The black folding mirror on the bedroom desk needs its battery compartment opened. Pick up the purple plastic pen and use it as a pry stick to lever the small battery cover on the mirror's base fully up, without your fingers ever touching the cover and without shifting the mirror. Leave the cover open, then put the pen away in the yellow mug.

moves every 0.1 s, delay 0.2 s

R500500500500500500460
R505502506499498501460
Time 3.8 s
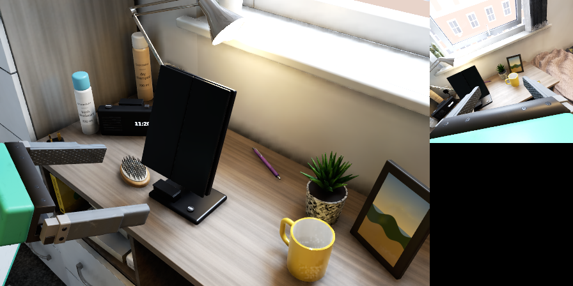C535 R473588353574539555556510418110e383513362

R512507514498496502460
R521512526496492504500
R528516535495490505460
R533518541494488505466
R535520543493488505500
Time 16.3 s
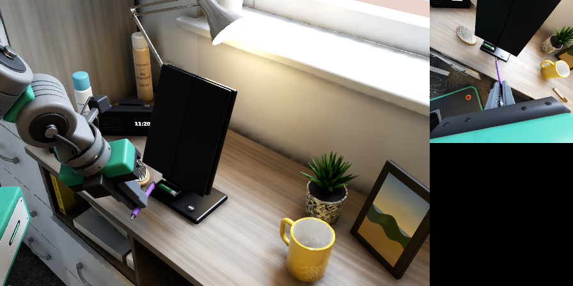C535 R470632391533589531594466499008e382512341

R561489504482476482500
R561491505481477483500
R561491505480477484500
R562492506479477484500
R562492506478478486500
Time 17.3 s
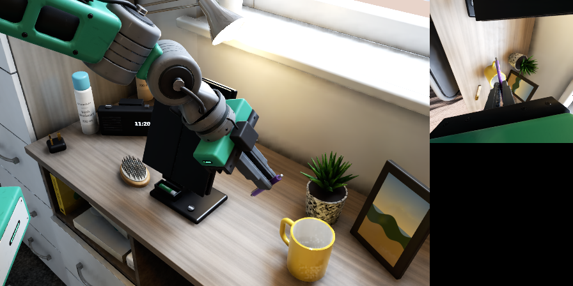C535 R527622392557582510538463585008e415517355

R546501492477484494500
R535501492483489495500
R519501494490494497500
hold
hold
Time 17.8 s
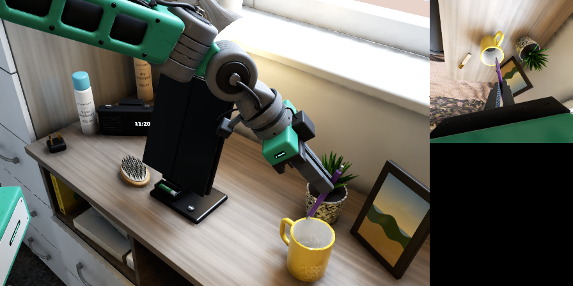C535 R550622389563577497509496599008e430525362

R500499500500500500500
hold
hold
R497512500499500501500
R495525500
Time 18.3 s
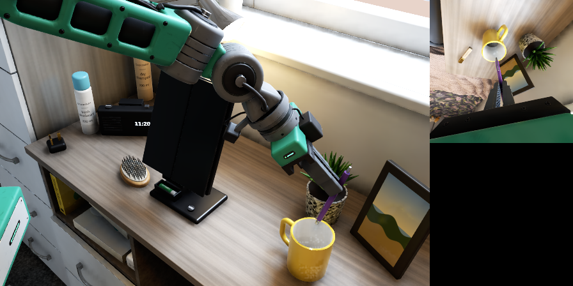C535 R552622388564577496507499600008e432526363

R492539499
R492544499500500501500
R491546499
R491545499
R493536500
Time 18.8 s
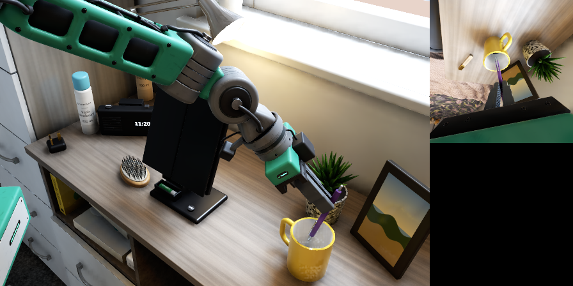C535 R549636388563578495508501600008e436531365

R495524500
R498512500
hold
R500500499500500501500
hold
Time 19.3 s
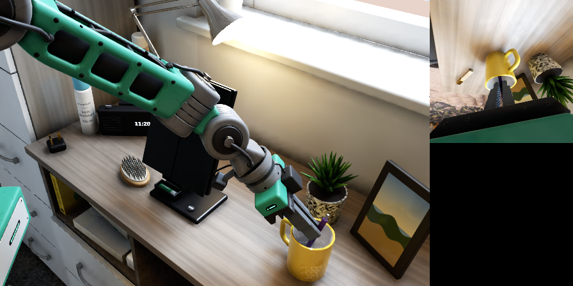C535 R546649388563578495507500600008e438536367

R500500500
hold
hold
R500500500500500500514
hold
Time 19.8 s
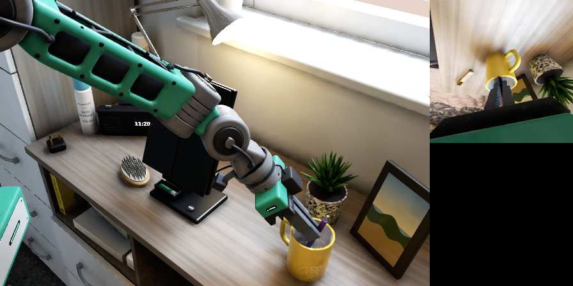C535 R546649388562578495507501600008e438536367

hold
hold
hold
hold
R499498500
R495489500
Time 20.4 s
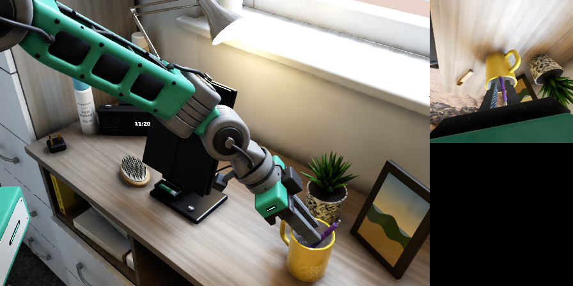C535 R546649388562578495507501600022e438536367

R490478500500500500509
R485466501
R481459501500500500522
R478453502
R475451501500500500525
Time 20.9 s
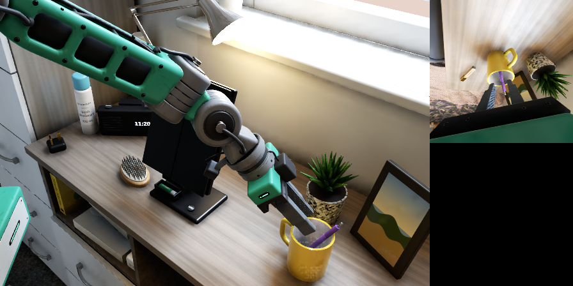C535 R542640388562578495507500600036e434531366

R479457501
R484467500
R491482501
hold
hold
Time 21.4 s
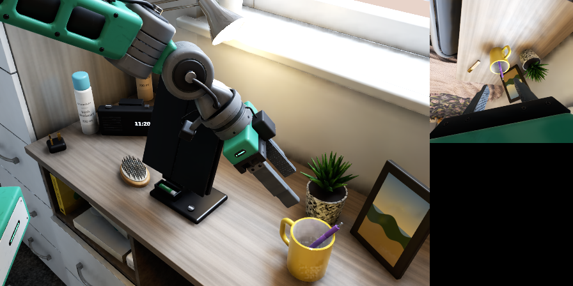C535 R533621389563578495507500600065e419519360

hold
hold
hold
hold
hold
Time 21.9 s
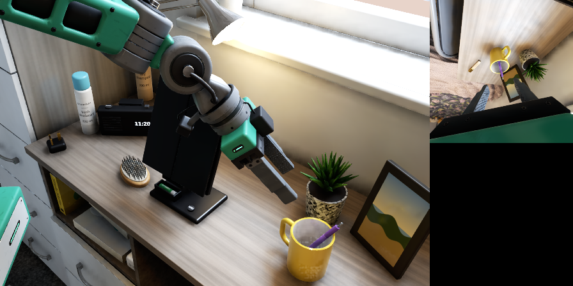C535 R532620389562578495507500600065e419519360

hold
hold
hold
hold
hold
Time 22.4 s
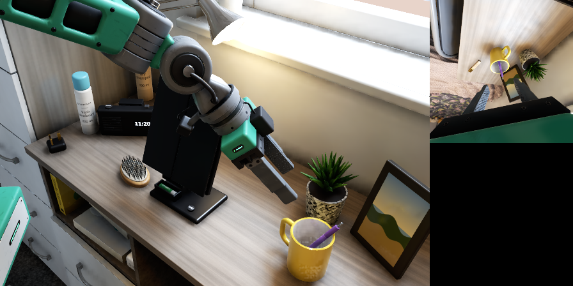C535 R532620389562578495507500600065e419519360

done
